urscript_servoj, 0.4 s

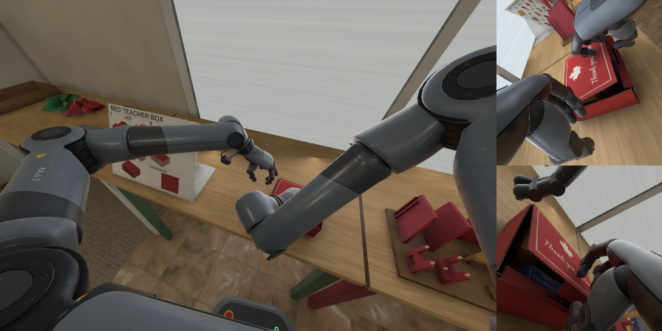R joints 113 27 -118 131 76 -101 149, 417 -89 83, 4 -48 -88, 84 -46 29, 21, tips 17 21 108, 26 72 109, 6 44 75, -13 40 67. L joints 67 62 -70 113 101 -50 -27, 516 47 95, 0 0 -100, -8 100 0, 31, tips 17 -23 123, 26 -71 124, 6 -71 124, -13 -40 67. Torso joints 607. Base. Head 11 46. Camera 129 16 563, 68 14 -72, 20 -98 0
servoj([1.9661, 0.4671, -2.0537, 2.2936, 1.3267, -1.7612, 2.5986]) # right
rq_move(200) # right
set_thumb([0.017, 0.021, 0.108]) # right
set_index([0.026, 0.072, 0.109]) # right
set_middle([0.006, 0.044, 0.075]) # right
set_ring([-0.013, 0.040, 0.067]) # right
servoj([1.1761, 1.0875, -1.2145, 1.9785, 1.7563, -0.8747, -0.4789]) # left
rq_move(172) # left
set_thumb([0.017, -0.023, 0.123]) # left
set_index([0.026, -0.071, 0.124]) # left
set_middle([0.006, -0.071, 0.124]) # left
set_ring([-0.013, -0.040, 0.067]) # left
set_torso([0.607])
set_base([0.000, 0.000, 0.0000])
set_head([0.2000, 0.7993])

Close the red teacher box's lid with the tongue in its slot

servoj([1.9596, 0.4585, -2.0552, 2.2899, 1.3254, -1.7615, 2.6055]) # right
rq_move(196) # right
set_thumb([0.017, 0.020, 0.108]) # right
set_index([0.026, 0.074, 0.109]) # right
servoj([1.1758, 1.0863, -1.2140, 1.9767, 1.7572, -0.8761, -0.4796]) # left
set_thumb([0.016, -0.023, 0.124]) # left
set_base([0.000, 0.000, 0.0001])
